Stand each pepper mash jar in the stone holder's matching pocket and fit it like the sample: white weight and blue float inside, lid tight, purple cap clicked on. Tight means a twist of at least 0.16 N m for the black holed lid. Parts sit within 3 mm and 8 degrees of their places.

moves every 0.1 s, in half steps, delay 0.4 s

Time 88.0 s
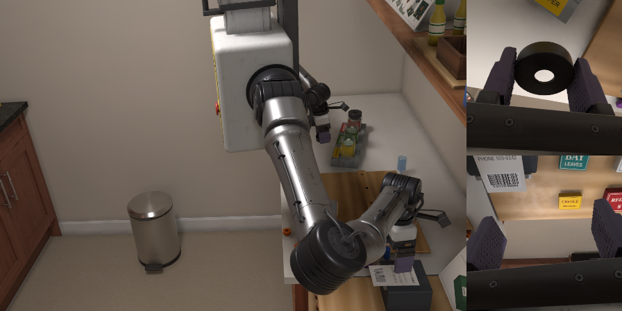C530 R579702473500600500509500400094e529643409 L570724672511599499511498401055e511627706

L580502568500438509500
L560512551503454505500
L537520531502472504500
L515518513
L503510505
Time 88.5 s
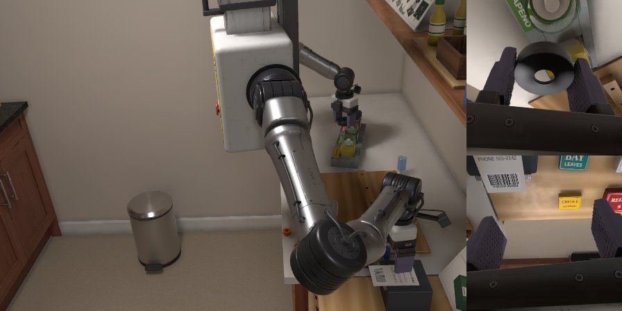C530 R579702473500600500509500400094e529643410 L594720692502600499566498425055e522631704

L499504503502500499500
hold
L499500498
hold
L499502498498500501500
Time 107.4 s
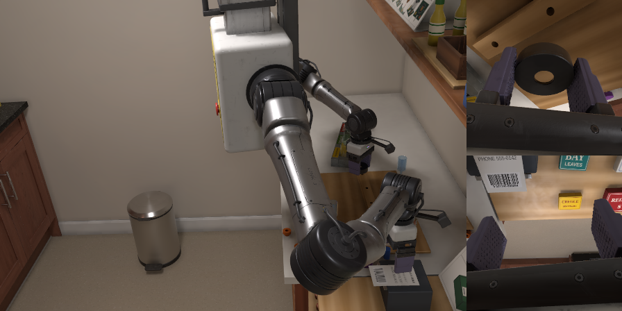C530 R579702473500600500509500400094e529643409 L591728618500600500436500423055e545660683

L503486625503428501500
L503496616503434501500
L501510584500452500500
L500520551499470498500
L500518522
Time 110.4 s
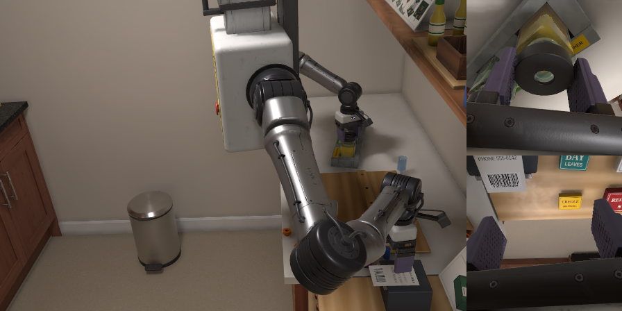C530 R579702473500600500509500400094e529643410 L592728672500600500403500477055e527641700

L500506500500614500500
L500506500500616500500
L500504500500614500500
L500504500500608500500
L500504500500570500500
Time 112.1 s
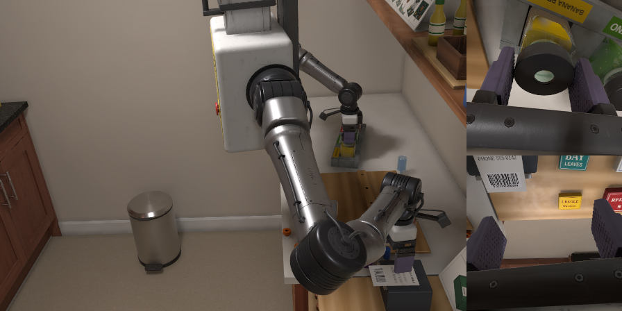C530 R579702473500600500509500400094e529643410 L593728672500600500514500599063e530638700

L500500500500416500500
L500500500502396499500
L500500500502390499500
L500500500500390500500
L500500500500390500500e500500500
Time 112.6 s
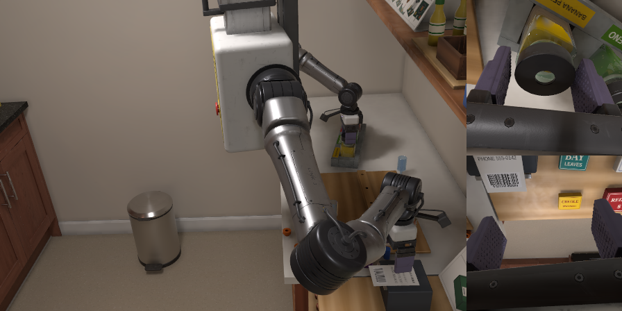C530 R579702473500600500509500400094e529643409 L592728672500600500494500600065e530638700

L500500500500392500500
L502500499500392500500
L498502501500390500500
L500500500500390500500
L500500500500390500500
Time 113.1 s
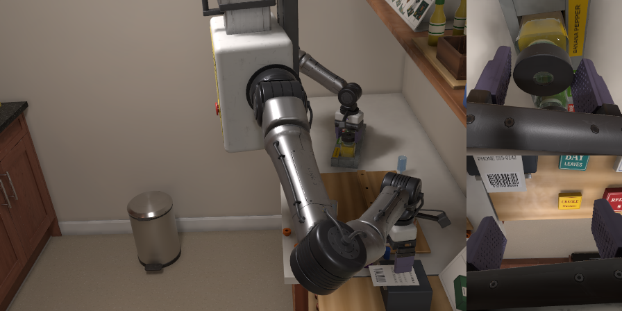C530 R579702473500600500509500400094e529643410 L592728672500600500414500551065e529639700

L500500500500392500500
L500500500500390500500
L500500500500390500500
L500500500500390500500
L500500500500392500500e497502499
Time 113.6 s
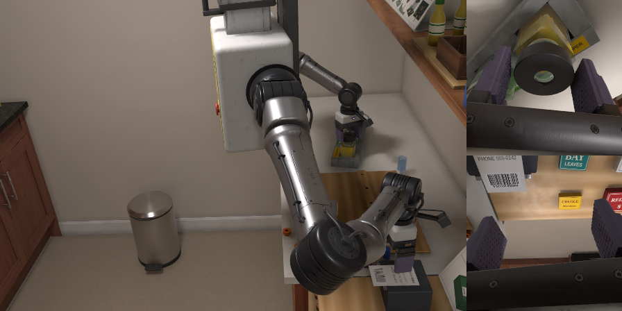C530 R579702473500600500509500400094e529643409 L592728672500600500410500456065e527641700

L500500500500392500500
L500500500500390500500
L500500500500390500500
L500500500500392500500
L500500500500392500500
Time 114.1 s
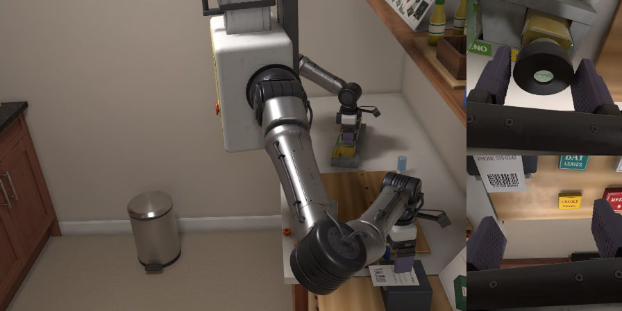C530 R579702473500600500509500400094e529643410 L592728672500600500486500401065e526643699

L500500500500390500500
L500500500500390500500e497504499
L500500500500390500500
L500500500500392500500
L499502498500392500500
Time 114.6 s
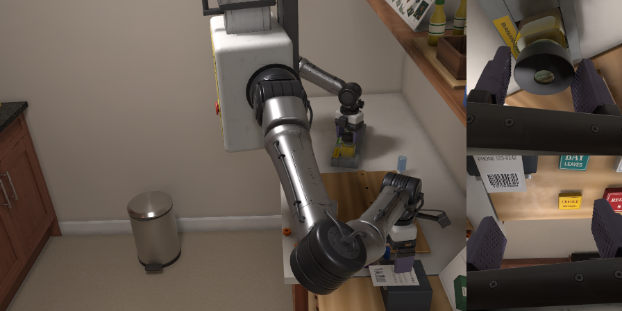C530 R579702473500600500509500400094e529643410 L592728672500600500575500433065e525645699

L500500500500390500500
L500500500500398500500
L500500500500434500500
hold
hold
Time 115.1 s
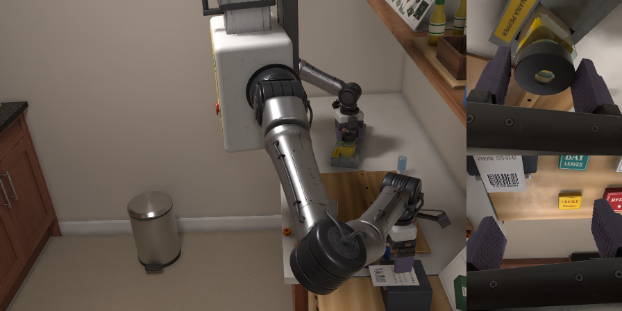C530 R579702473500600500509500400094e529643410 L592728672500600500597500525065e523647698

hold
L500500500500500500496
hold
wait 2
L500500500500500500496
hold
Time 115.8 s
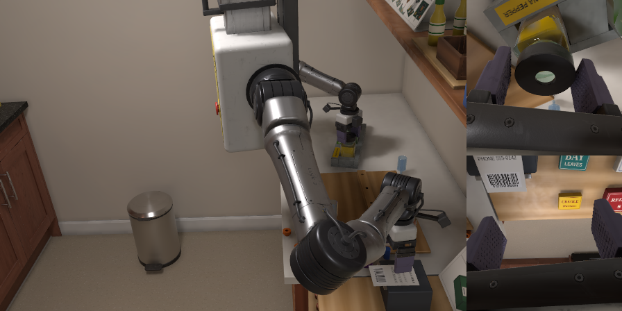C530 R579702473500600500509500400094e529643410 L592728672500600500580500560065e522649697

L500500500500500500496
hold
L500500500500500500496
hold
L500502500500508500500
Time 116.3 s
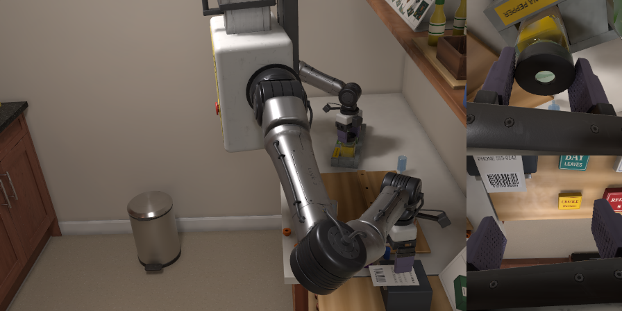C530 R579702473500600500509500400094e529643410 L592728672500600500580500560057e522649697

L500504500500524500500
L500506500502550499500e508492503
L500506500502580499500
L500506500500600500500
L500504500500606500500
L500504500500608500500
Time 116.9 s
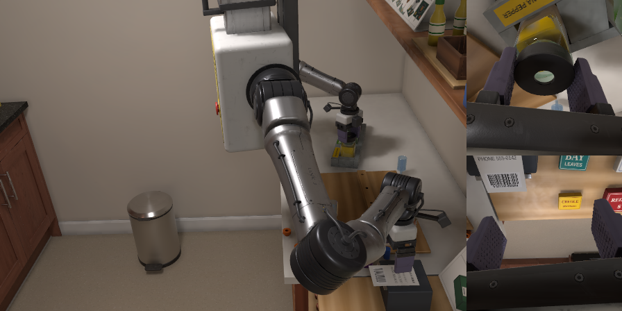C530 R579702473500600500509500400094e529643410 L592728672500600499584501555055e522649697

L500504500499608498500
L500504500499608498500
L500504500500608500500
L500504500500608500500
L500504500499608498500e508488503
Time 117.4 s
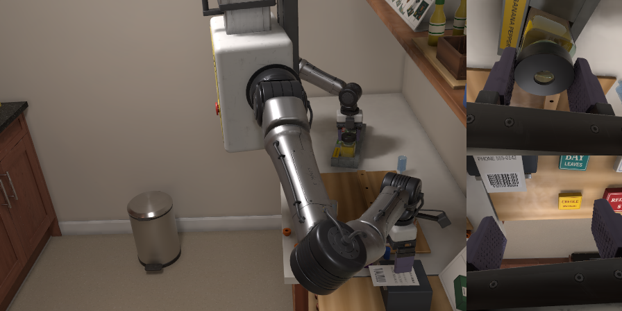C530 R579702473500600500509500400094e529643410 L592729672499600500597501474055e524646698

L500504500500608500500
L500502500500608500500
L500502500500608500500
L500502500500608500500
L500502500498608501500
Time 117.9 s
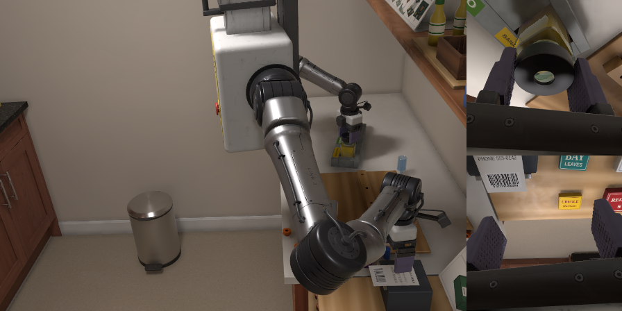C530 R579702473500600500509500400094e529643410 L592729672500600500535500406055e526644699

L500502500498608501500
L499502498500606500500
L499502498500606500500
L499502498500606500500
L499502498498608501500e510490502
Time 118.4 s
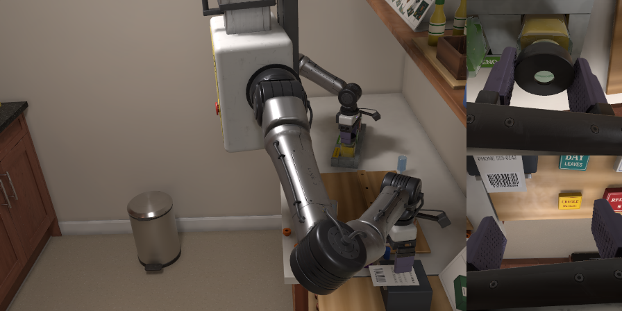C530 R579702473500600500509500400094e529643410 L592729672500600500443500418055e527642699

L499500498501608502500
L499500498500608500500
L500500500500608500500
L500500500500608500500
L500500500500596500500
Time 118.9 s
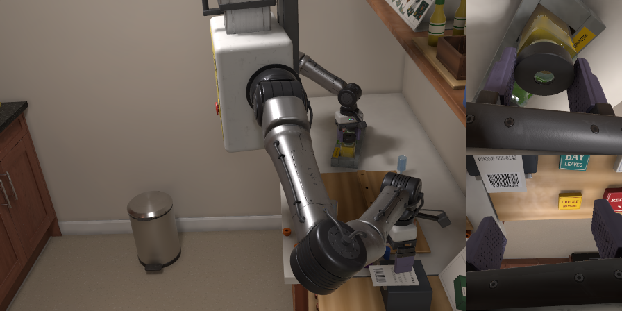C530 R579702473500600500509500400094e529643410 L592729672500600500400500500055e528641700

L500500500500572500500
L500502500500544500500
L500502500500522500506
hold
hold
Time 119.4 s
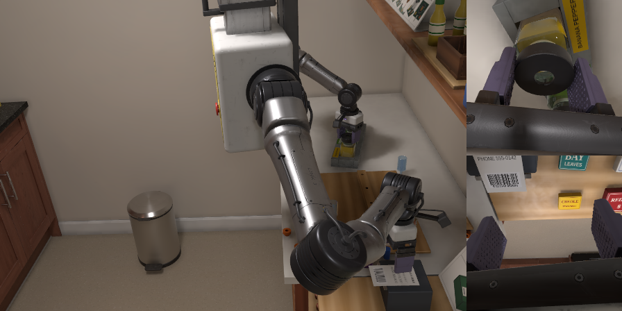C530 R579702473500600500509500400094e529643409 L592729672500600500439500579056e529639700

hold
hold
hold
L499502498500502500518
hold
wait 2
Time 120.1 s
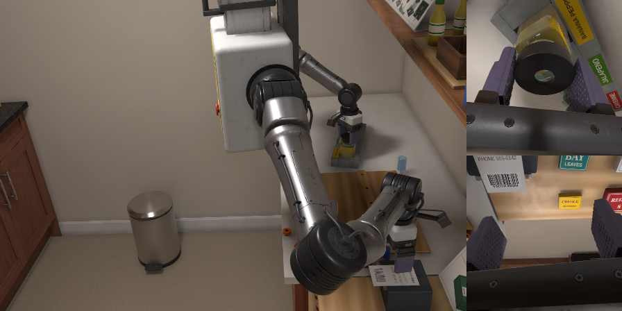C530 R579702473500600500509500400094e529643409 L592729672500600500454500589056e529639700

L500486500
L501464497
L501452484
L499458462
L497474435500500500496
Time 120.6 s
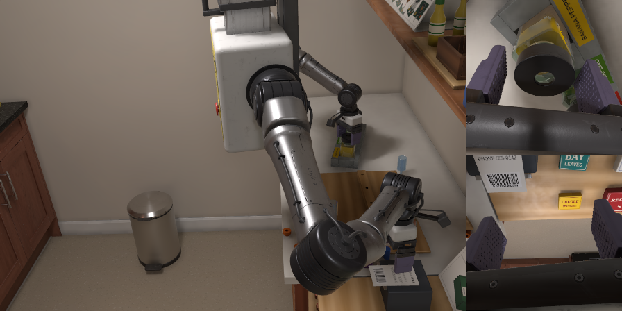C530 R579702473500600500509500400094e529643409 L592729672500600500455500589074e529639700

L499488411e530514488
L498500392
L499506378
L496508368500500500496
L497508366
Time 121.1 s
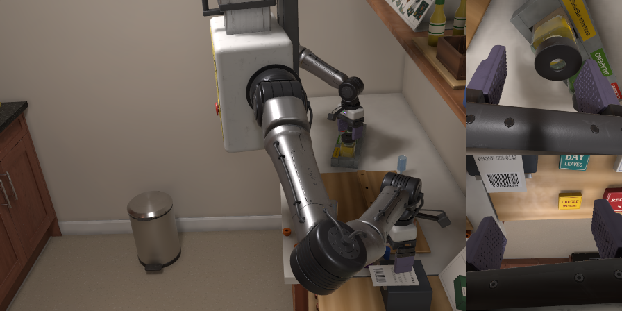C530 R579702473500600500509500400094e529643409 L592720664500600500455500589074e529636701

L498510368500498500496
L498510368499492503500
L498510368498476501496
L498508368500454500500
L496508368500436500496
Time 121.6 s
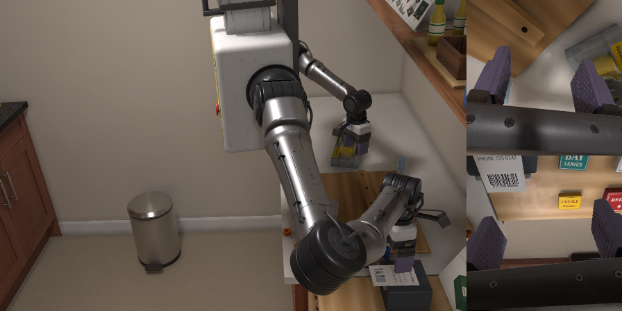C530 R579702473500600500509500400094e529643410 L591721633501600500455500589066e542647692

L498508368500428500500
L499510369500426500496
L498510368500424500500
L496510368500424500496
L496508368499426498500
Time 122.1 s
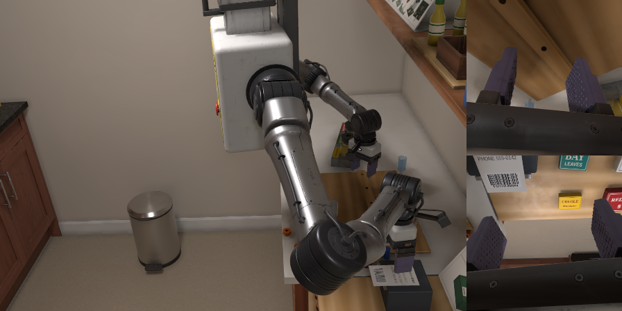C530 R579702473500600500509500400094e529643410 L591723599500600500431500572054e556665672

L496510373499428498496
L498512381500432500500
L498530405500446500500
L500558436499464498500
L498574468499480498500
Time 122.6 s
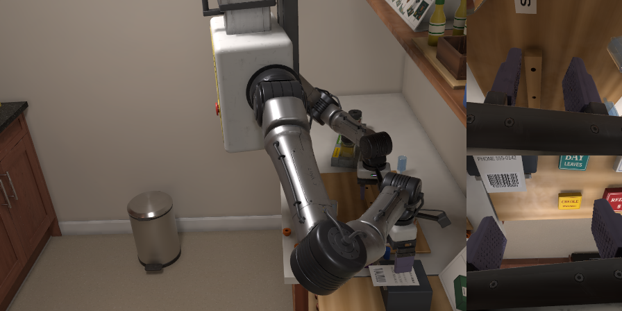C530 R579702473500600500509500400094e529643410 L590726565500600500401500513046e561682641

L499566489500492500500
L502542499
L501520502
hold
hold
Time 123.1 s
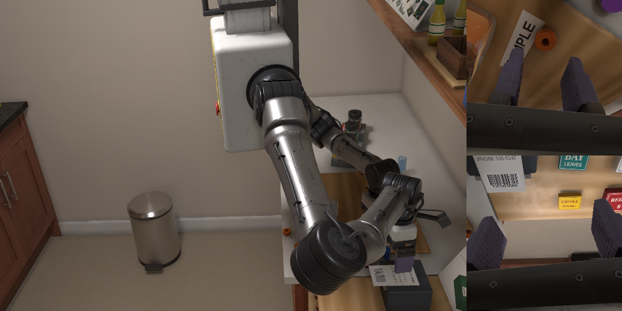C530 R579702473500600500509500400094e529643410 L589736543500600500404500471042e557689618

hold
L501512502
L501524502
L498528501
L498524501500500500497
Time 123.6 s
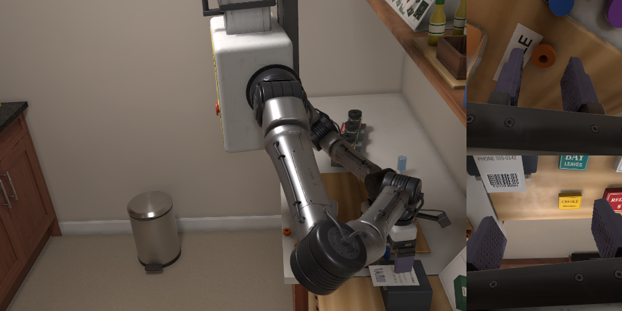C530 R579702473500600500509500400094e529643409 L589742543500600500404500471042e556690617

L500514500
hold
hold
L500500500
L500500500500500500497
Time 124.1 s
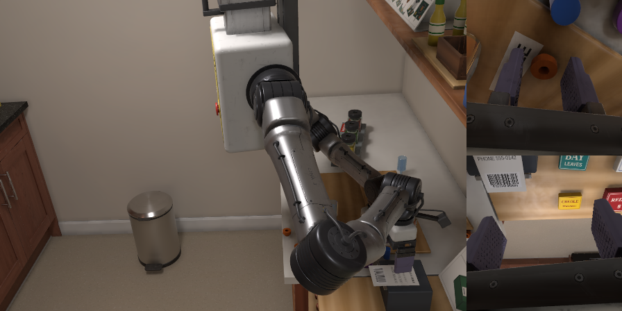C530 R579702473500600500509500400094e529643409 L589748543500600500404500471042e555691616

hold
L500500500500500500497
hold
L500500500500500500497
hold
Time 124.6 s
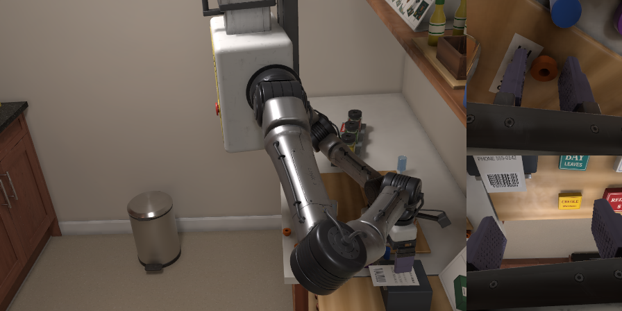C530 R579702473500600500509500400094e529643409 L589748543500600500404500471036e555691616

L500500500500500500497
hold
L500500500500500500497
hold
hold
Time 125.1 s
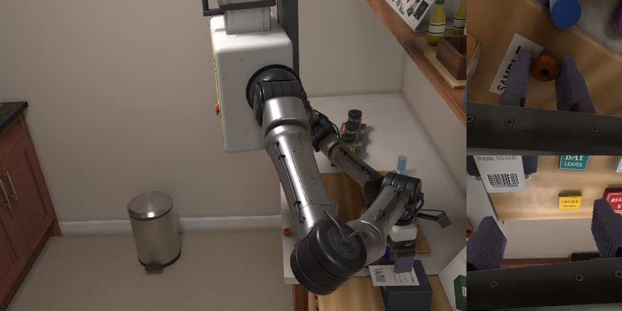C530 R579702473500600500509500400094e529643409 L589748543500600500404500471027e555691616

L500500500500500500497
hold
L500496500
L499474503
L502446508500500500497
L504416522499498498500e520484532
L506396535
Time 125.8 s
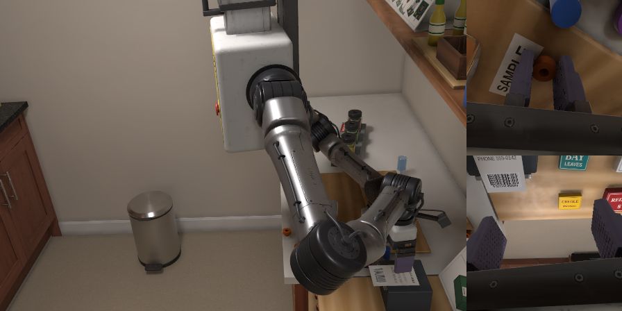C530 R579702473500600500509500400094e529643409 L589748543500600500404500471024e555691616

L506400548500496500500
L506416557501496502500
L508448581501494502500
L511476601501492502500
L513494623501492502500
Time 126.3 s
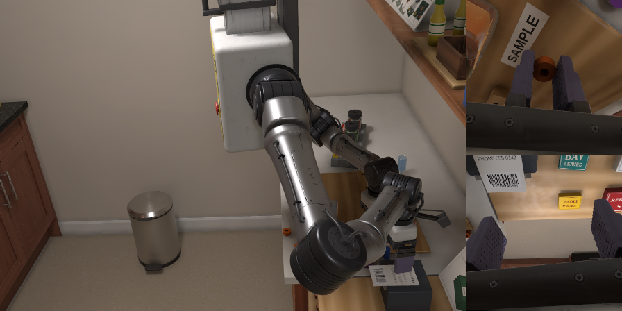C530 R579702473500600500509500400094e529643410 L590732547501600500405501470023e558688623

L514498633500492500500
L516498637500490500500
L514498638500490500500
L515498635502490499500
L516498637502492499500
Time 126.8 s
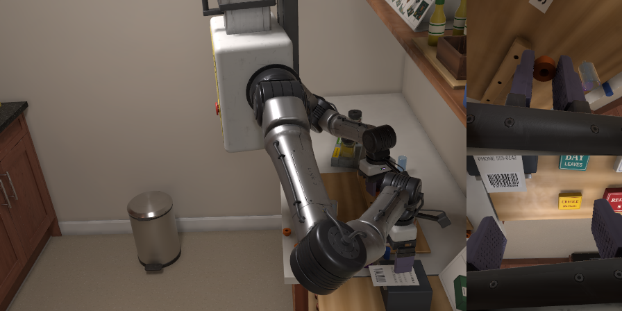C530 R579702473500600500509500400094e529643410 L592719569500600500406500465023e557684642

L516496637501492502500
L514496638501490502500
L513496636500490500500
L515498635500490500500
L516496637500490500500
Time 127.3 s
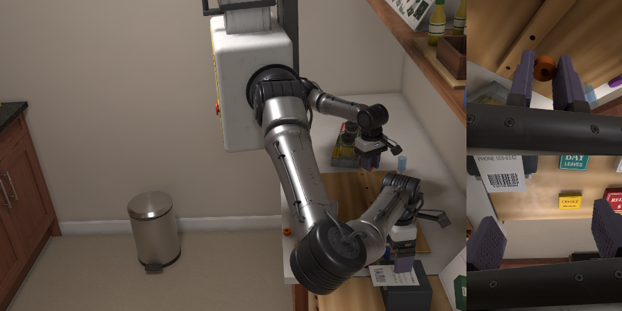C530 R579702473500600500509500400094e529643409 L596719605501600500410501457023e546675669

L515496635500490500500
L515496635502492499500
L516498637502490499500
L516498637500490500500
L515498635500490500500
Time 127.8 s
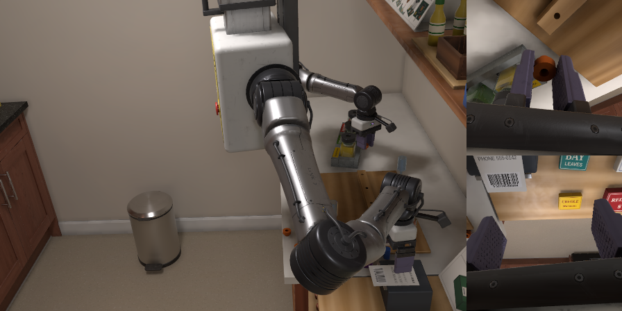C530 R579702473500600500509500400094e529643410 L600718640500600500414500449023e534661687

L515498635500492500500
L516500637502492499500
L516500637502490499500
L514500633502490499500
L513500627500490500500
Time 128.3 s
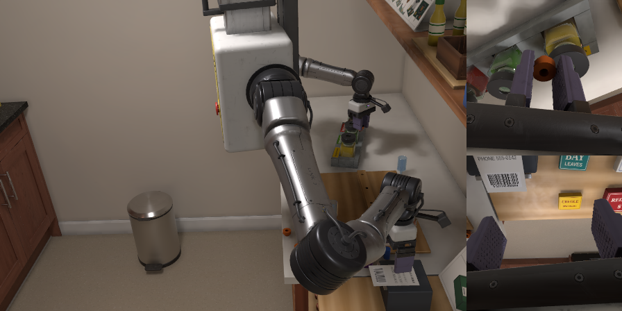C530 R579702473500600500509500400094e529643410 L604717676500600500418500442023e528651695

L513502618500492500500
L511512586502494499500
L508520552
L503518521
hold
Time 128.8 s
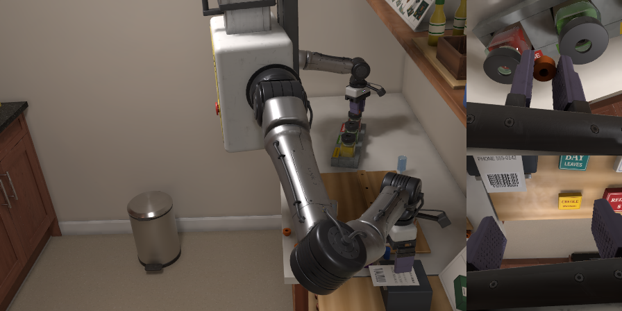C530 R579702473500600500509500400094e529643410 L608717711500600500423500436023e531648696

hold
hold
L500504500
L501506502
L501510502
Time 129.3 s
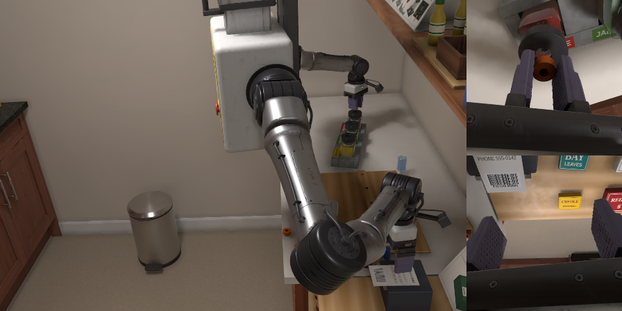C530 R579702473500600500509500400094e529643410 L609720724500600500425500434023e538650693

L500512500
L500514500
L500514500
L500514500
L500512500
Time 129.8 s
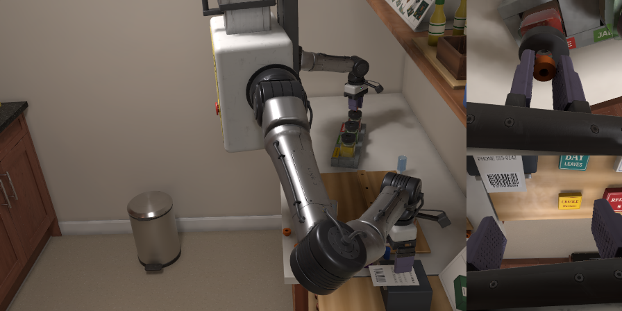C530 R579702473500600500509500400094e529643410 L610721724500600500425500434023e538650692

L500508500498500501500
hold
hold
hold
L500502500500500500520
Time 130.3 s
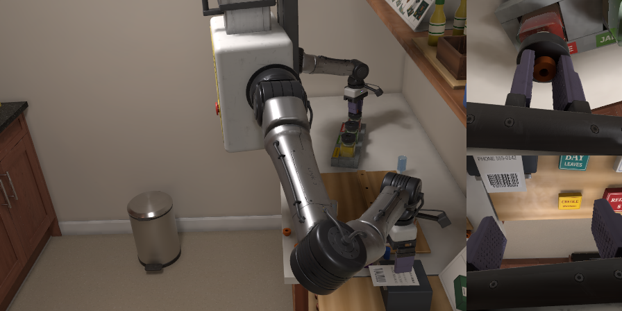C530 R579702473500600500509500400094e529643410 L609725724500600501425500434023e539652691

hold
hold
hold
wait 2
L500496500
L500476500
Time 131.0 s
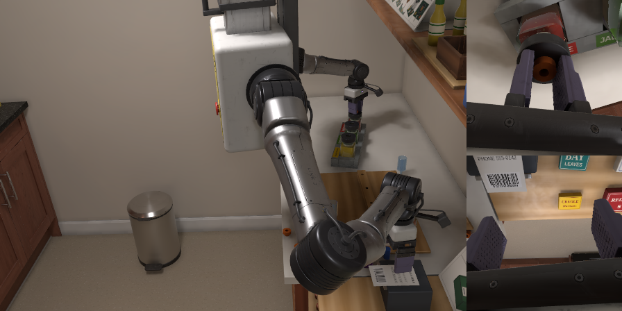C530 R579702473500600500509500400094e529643410 L610725724500600500425500434028e540652691

L496458495
L485460474
L470478443500498500500
L454494411e427472533
L443502392
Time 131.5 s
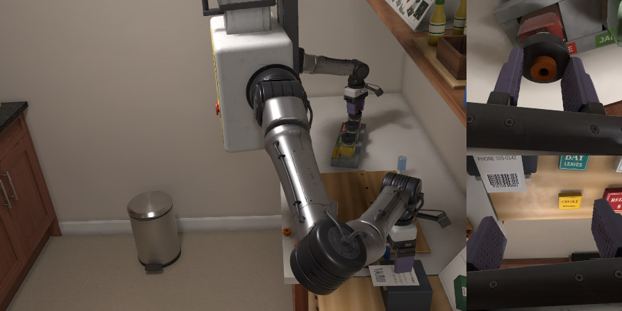C530 R579702473500600500509500400094e529643410 L610723724500600500425500434043e539651691

L438504386498498501500
L439506383
L438506381497498499500
L438508381497498499500
L437508384498498501500
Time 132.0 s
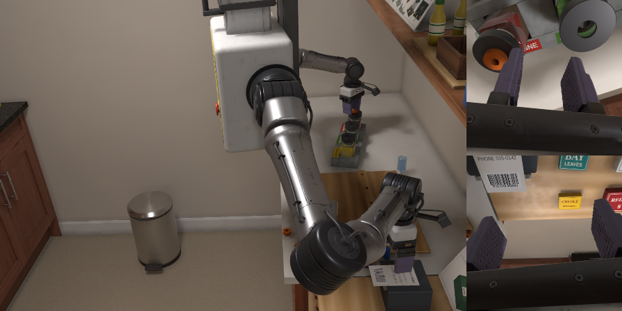C530 R579702473500600500509500400094e529643409 L601718708500600501426501433043e524645699

L438508381498498501500
L439508383500498500500
L439510383500498500500
L439514383498498501500
L440516382498498501500
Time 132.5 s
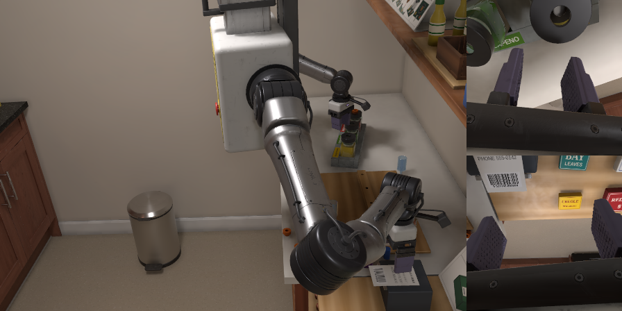C530 R579702473500600500509500400094e529643409 L585719678500600500427500432043e514640702

L439516385
L439514385500498500500
L439514385
L439516385498498501500
L439516385
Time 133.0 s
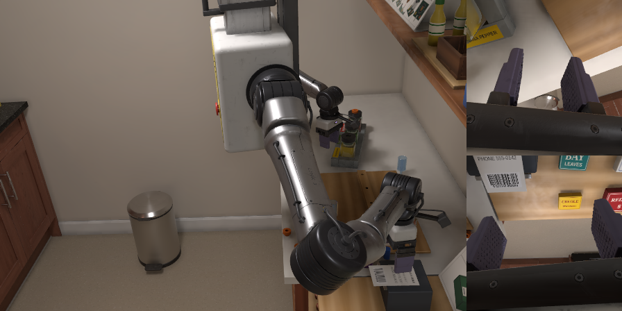C530 R579702473500600500509500400094e529643410 L569722648500600500428500430043e512648699

L439516385500498500500
L439520385500498500500
L440524387
L441530388500498500500
L441534388
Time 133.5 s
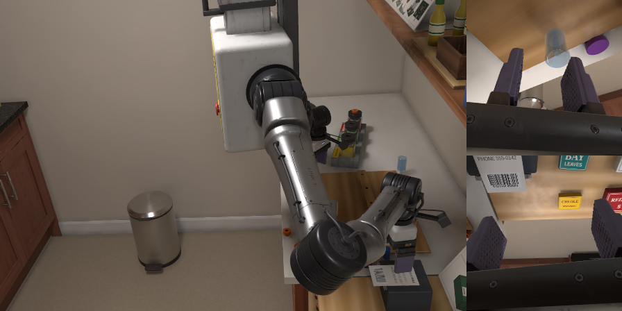C530 R579702473500600500509500400094e529643410 L553726618500600500430500429043e511668687

L440536387
L442536390500498500500e480552405
L446540397
L452542410
L462536432
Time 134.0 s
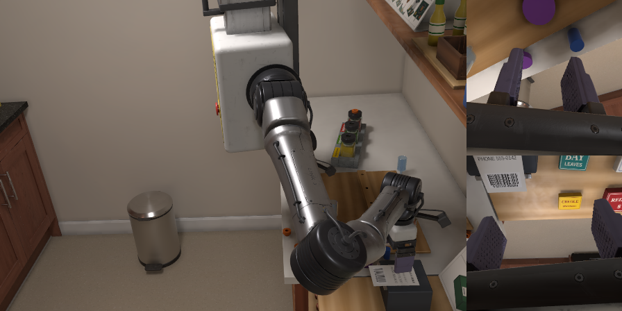C530 R579702473500600500509500400094e529643410 L537733589501600500431500428043e506689664

L476528456498498501500
L489516478
hold
hold
hold
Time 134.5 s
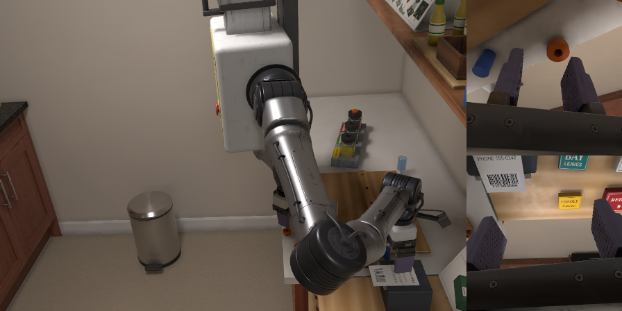C530 R579702473500600500509500400094e529643410 L524743564501600500432501427043e501699642

hold
L499512503
L498524505
L498528505
L499524503500500500497
L500514500
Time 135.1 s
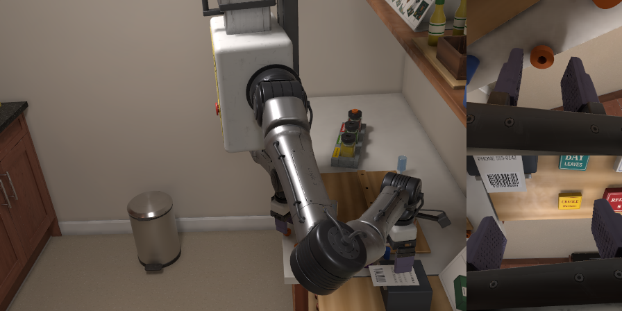C530 R579702473500600500509500400094e529643409 L523745561500600500432500427043e500700640

hold
L500500500
L500500500500500500497
hold
L500500500500500500497
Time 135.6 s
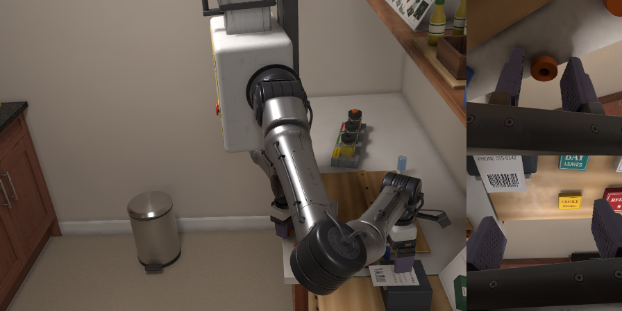C530 R579702473500600500509500400094e529643409 L522750562500600500432500427040e499700641

hold
L500500500500500500497
hold
L500500500500500500497
hold
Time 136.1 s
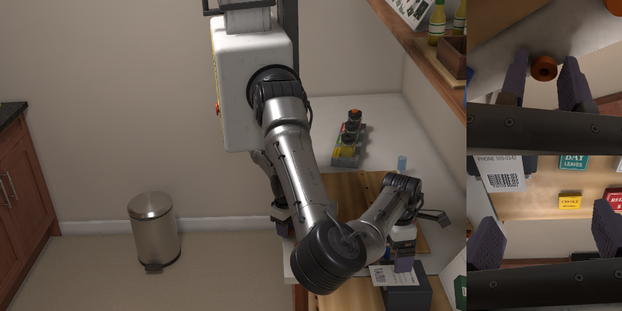C530 R579702473500600500509500400094e529643409 L522750562500600500432500427034e499700641

L500500500500500500497
hold
L500500500500500500497
hold
L501496502
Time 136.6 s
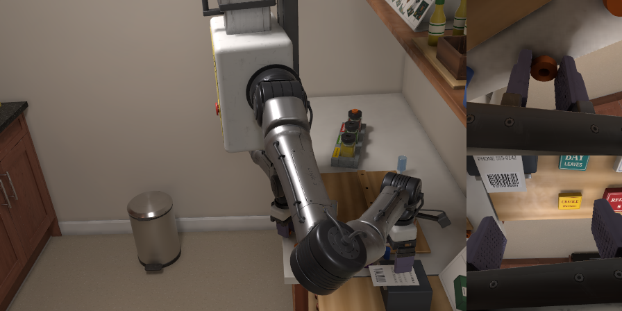C530 R579702473500600500509500400094e529643409 L522750562500600500432500427026e499700641

L506476508500500500497
L512454521
L528442549
L545442578e527476569
L558446601e533464586
L565450611500498500500e531452596
